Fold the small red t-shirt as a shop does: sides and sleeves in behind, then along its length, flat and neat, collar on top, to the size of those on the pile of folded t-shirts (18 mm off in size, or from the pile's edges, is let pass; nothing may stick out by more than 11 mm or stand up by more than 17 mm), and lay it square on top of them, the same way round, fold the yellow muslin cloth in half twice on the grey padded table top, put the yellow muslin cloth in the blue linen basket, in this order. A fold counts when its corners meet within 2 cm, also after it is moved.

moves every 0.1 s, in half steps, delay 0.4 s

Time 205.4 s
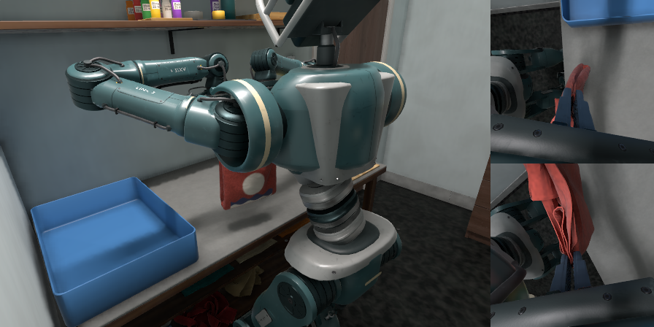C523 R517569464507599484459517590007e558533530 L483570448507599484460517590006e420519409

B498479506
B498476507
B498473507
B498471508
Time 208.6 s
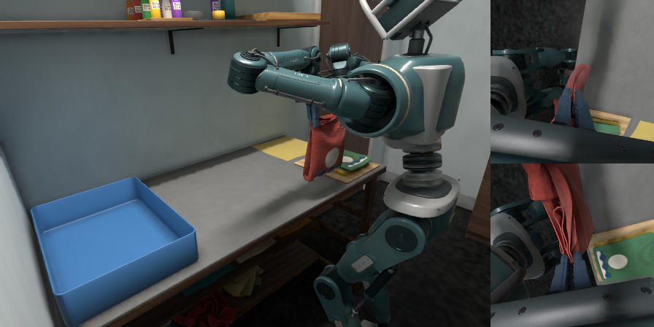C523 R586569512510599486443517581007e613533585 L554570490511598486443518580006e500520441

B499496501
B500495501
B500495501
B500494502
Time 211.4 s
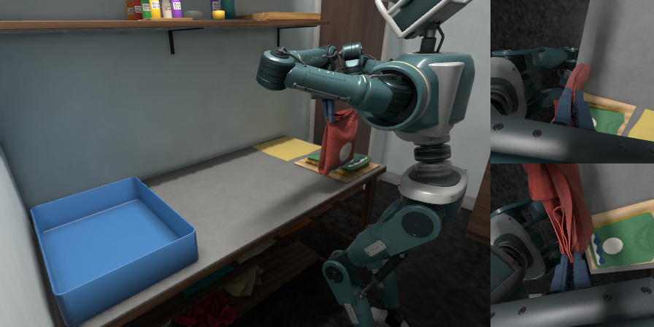C523 R601569526510599486440517578007e625533600 L571570503511598486440518578006e518520451

B500497501
B500497501
hold
hold
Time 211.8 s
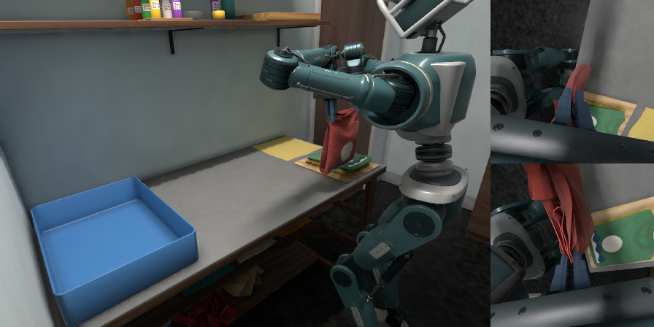C523 R602569527510599486439517578007e627533602 L572570504511598486439518578006e520520452

hold
hold
hold
hold
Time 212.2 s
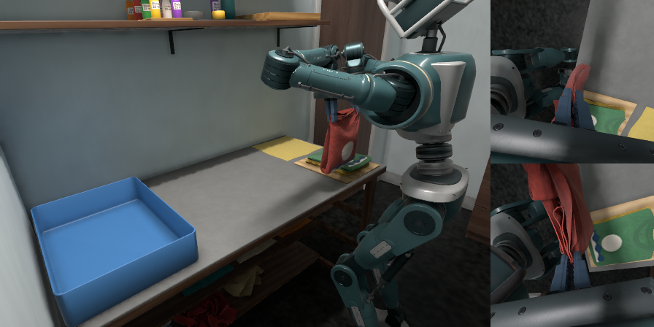C523 R603569528510599486439517578007e627533603 L573570505511598486439518577006e521520452

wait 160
R508500508 L510500508
R519502518498498498500 L520502518498498498500
R527502527495498497500 L526502525495498497500
R529502530495498497500 L529502526495498497500e509474539
R532502532497498497500 L533502527497498497500e522452542
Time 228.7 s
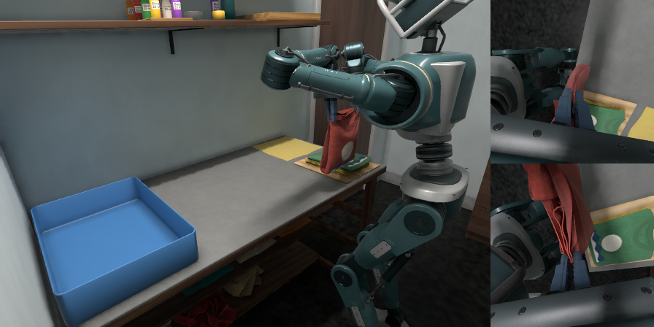C523 R603569528510599486439517578007e627533603 L573570505511598486439518577006e521520452

R536502533497498495500 L538500530497498497500e524450544
R537502537495498495500 L541500534495496497500e528454549
R538502539495498497500 L541502536495496495500e530458553
R540502540495496497500 L541502538497498495500e532464552
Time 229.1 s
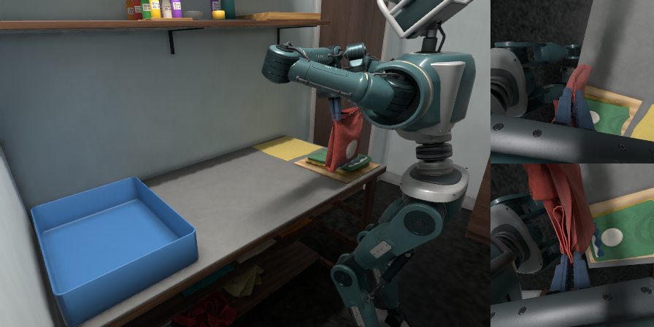C523 R609569534512598484439520576007e634536607 L579570510513598484439521576006e522517461

R540502540495496495500 L543502537497498495500e532470552
R540502540497498495500 L541502536495498497500e532478552
R538502541497498495500 L541502536495498497500e532484550
R538502539495496495500 L541502534495496495500e531488546
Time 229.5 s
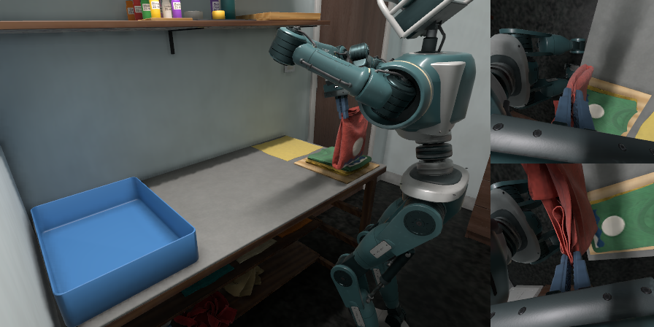C523 R617570542515597481438525575007e646539613 L588571518516597481438525574006e528506472

R535502535495498497500 L538502532e530490542
R534502531497498497500 L533502529497498497500e533486536
R531502530497498497500 L531500526497498497500e536480531
R525500527497498497500 L526500523497498497500e536478525
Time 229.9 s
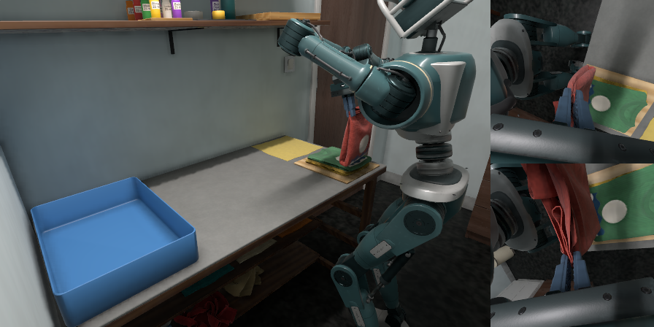C523 R625570551519596478437529572007e661542616 L597571526519596478437530572006e536501483

R521500522497498497500 L523502519497498497500e534480521
R511500512 L513502511e519490512
R503500503
hold
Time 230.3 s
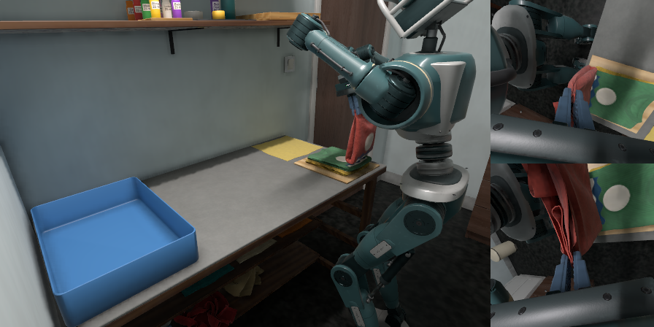C523 R633571558522594475437533570007e675543617 L605572532522594476437533570006e543498492

hold
hold
hold
hold
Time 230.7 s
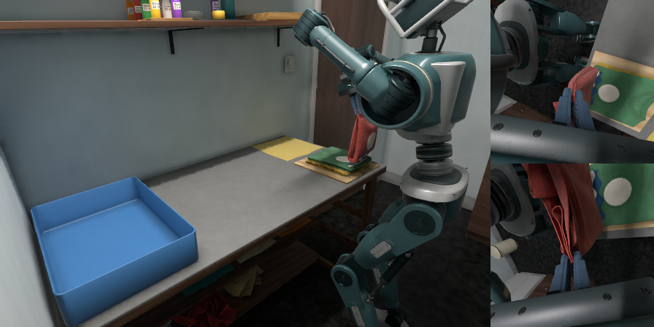C523 R635571560523594474437534570007e680544616 L607572534523594475437534570006e548495494

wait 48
R506506492497500497500 L506506492495500497500e503500503
R513514485495500495500 L511512485493500495500e505500505
R515516484495500495500 L513514485492500494500e506500507
R513516485493500495500 L513516487492500494500e506500507
R508518490495500495500 L508518490e508500506
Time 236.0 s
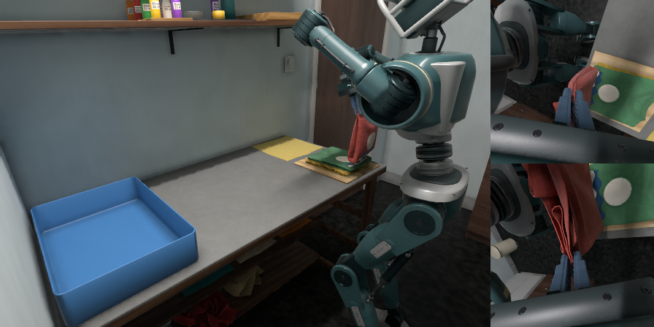C523 R635571560523594474437535570007e680544616 L607572534523594475437535570006e548495494

R505522497 L503520495498500498500e508498506
R502522498498500498500 L502522498497500497500e508498508
R500522500498500498500 L500522500e510500510
R494522508 L494522508e512500509
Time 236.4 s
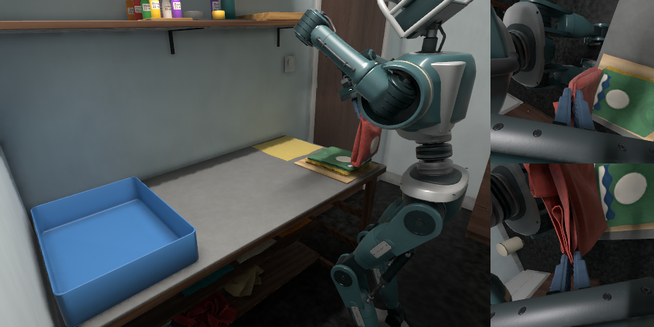C523 R638574557527592470438540568006e681545616 L610576531527591470439541568006e549495496

R487522515500500498500 L487522515498500498500e513500513
R484522520 L484522518e507506515
R482522520498500498500 L480522521498500498500
R479522523 L479522523
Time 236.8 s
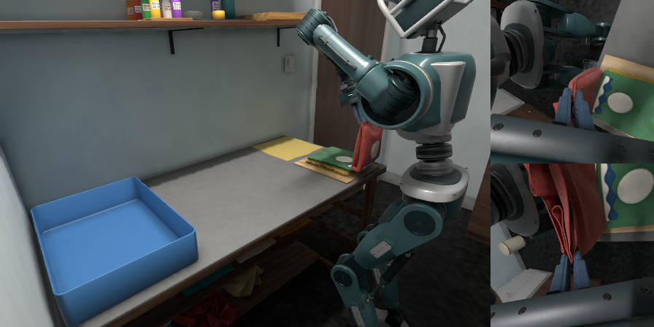C523 R638579557529591469439542567006e682548616 L610580531528590468439543567006e551495497

R474522531500500498500 L475522526498500498500
R473522533500500498500 L473522527
R474522531 L474522529
R476522528500500498500 L476522528498500498500
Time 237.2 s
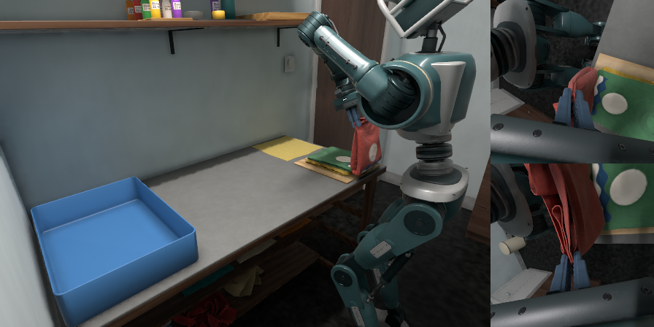C523 R634584561530590467440544566006e682550615 L606585535529590467440544567006e552497500

R476524528498500498500 L476522528
R474524531e488500501 L474522529
R474524531e486490503 L474522529500498498500e488536511
R476522528500500498500e484496502 L475524526498498498500e489540513
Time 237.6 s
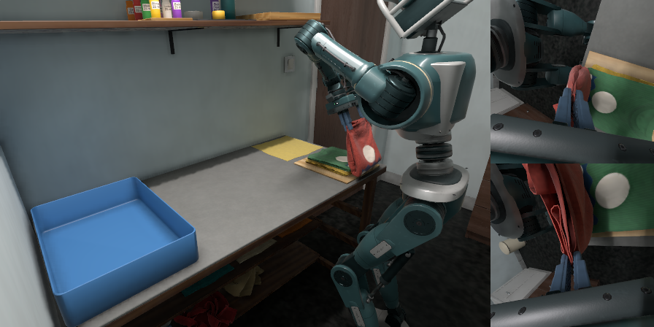C523 R628589568531589467440545566006e680553615 L600590541530589466440545566006e551502504

R476524528e482502500 L473524527498500498500
R476526528e484506500 L476526528
R479524525498500500500e487510499 L477524526500500498500
R487514515 L485514516
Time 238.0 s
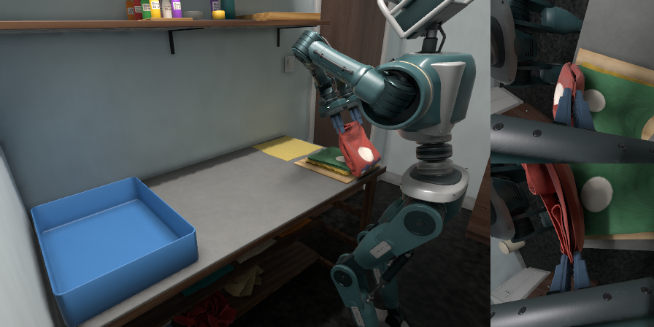C523 R622594574532588465441547565006e677553615 L595595548532588465441547565006e550509507

R495504505500500500500
hold
hold
L500500500
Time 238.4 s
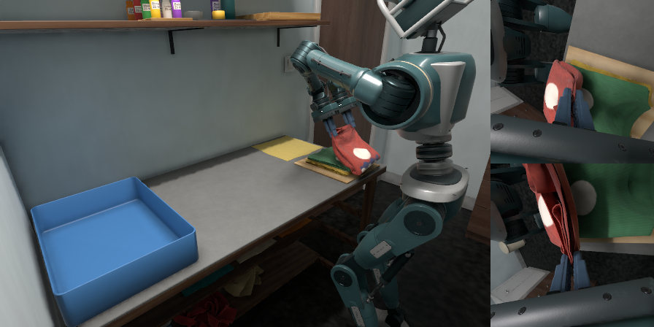C523 R617599580533587464441549565006e673555615 L589600553533587464442549565006e549517510

hold
L500500500498500500500
hold
hold
hold
